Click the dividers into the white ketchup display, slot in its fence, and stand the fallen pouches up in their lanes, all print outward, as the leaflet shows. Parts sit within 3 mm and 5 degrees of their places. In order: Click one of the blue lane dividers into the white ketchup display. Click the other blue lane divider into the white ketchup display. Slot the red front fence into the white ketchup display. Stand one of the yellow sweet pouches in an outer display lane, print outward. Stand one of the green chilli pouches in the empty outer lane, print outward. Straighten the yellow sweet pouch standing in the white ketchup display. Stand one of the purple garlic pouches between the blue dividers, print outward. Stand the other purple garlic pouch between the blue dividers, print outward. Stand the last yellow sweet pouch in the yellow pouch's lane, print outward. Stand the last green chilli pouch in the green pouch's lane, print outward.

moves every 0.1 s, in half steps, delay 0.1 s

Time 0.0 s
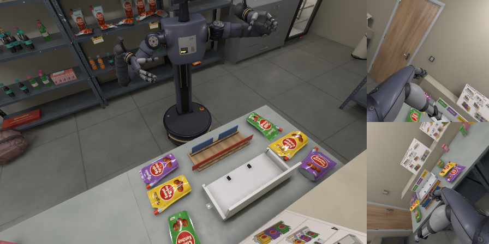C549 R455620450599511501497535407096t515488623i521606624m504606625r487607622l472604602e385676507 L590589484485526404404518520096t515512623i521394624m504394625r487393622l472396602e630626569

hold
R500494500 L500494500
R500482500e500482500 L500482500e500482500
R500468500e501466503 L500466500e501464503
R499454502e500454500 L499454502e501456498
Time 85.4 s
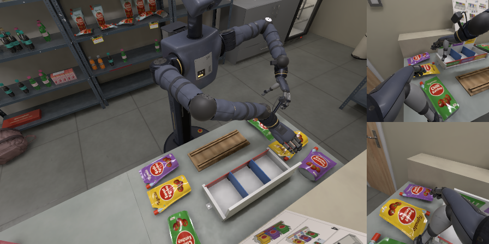C549 R614678375543588523556494418096t515481619i521613620m504613621r488614617l472611597e509605358 L614671436452582469451504587096t516519619i521387620m504386621r488386617l472389597e620613550

R499542502e500542500 L498542499e500544500
R500534500e498536499 L500534500e499544502
R500520500e498524499 L500520500e498534503
hold
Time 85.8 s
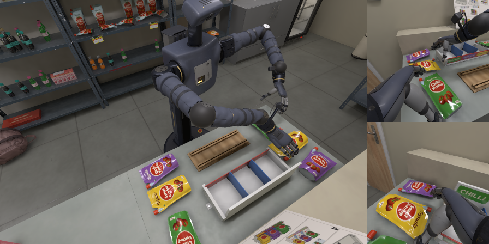C549 R614686375543588523556494418096t515481619i521613620m504613621r488614617l472611597e509614358 L614680436452582469451504587096t516519619i521387620m504386621r488386617l472389597e620622550

hold
hold
hold
hold
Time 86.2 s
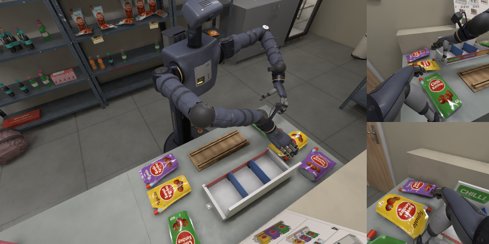C549 R614686375543588523556494418096t515481619i521613620m504613621r488614617l472611597e509615358 L614680436452582469451504587096t516519619i521387620m504386621r488386617l472389597e620624550

R513504509
R531508518498502499500
R552510530497504501500
R567512537496506502500e570514550
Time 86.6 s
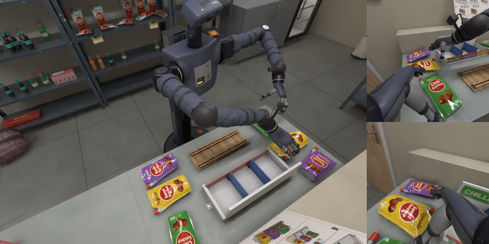C549 R618687378543588522556493417096t515481619i521613620m504613621r488614617l472611597e512617360 L614680436452582469451504587096t516519619i521387620m504386621r488386617l472389597e620624550

R572510543496506502500e573512560
R567508539497506505500e563524558
R547508526e543534540
R527510513499502502500e523528523
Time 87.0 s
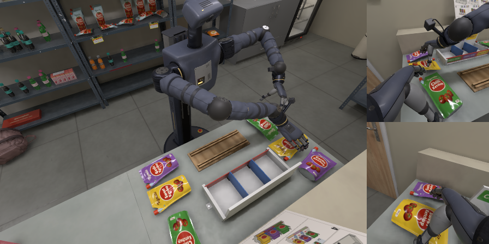C549 R633689386541589518553493415096t515481619i521613620m504613621r488614617l472611597e527621372 L614680436452582469451504587096t516519619i521387620m504386621r488386617l472389597e620625550

R511508505e508520510
R503504502e503518502
Re498508499
R500500500
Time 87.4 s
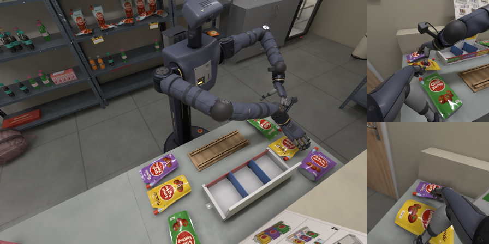C549 R635691387541590518552493415096t515481619i521613620m504613621r488614617l472611597e530626375 L614680436452582469451504587096t516519619i521387620m504386621r488386617l472389597e620625550

hold
hold
R500520500497502501500e502526504
R499540497e499548504
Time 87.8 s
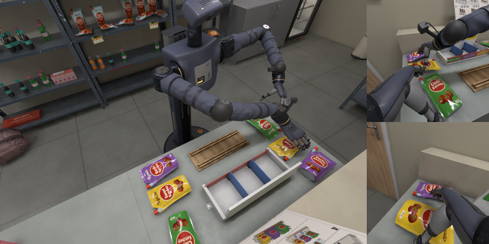C549 R636691387541590517552493415096t515481619i521613620m504613621r488614617l472611597e530626375 L614680436452582469451504587096t516519619i521387620m504386621r488386617l472389597e620623550

R500552500e498558506
R500550500e497554508
R499540502e496544507
R498526499e495530504
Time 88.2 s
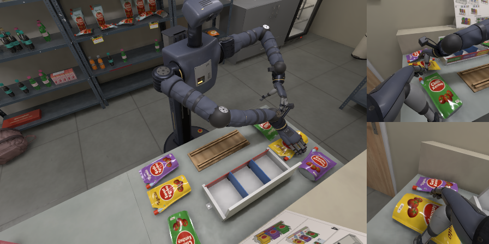C549 R636702387540590516551492415096t515481619i521613620m504614621r488614617l472611597e529637376 L614680436452582469451504587096t516519619i521387620m504386621r488386617l472389597e620624550

R498512499e494518501
R500504500e499506502
hold
hold
